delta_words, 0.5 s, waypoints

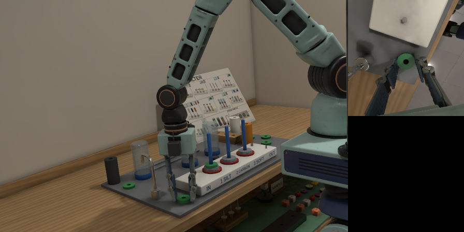R -23 454 1001, 0 100 0, 98 0 -21, 38. Base. Camera 1353, -2 22 97, 99 11 0

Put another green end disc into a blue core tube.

R right 23 up 120 away 27 close 10 B500500500
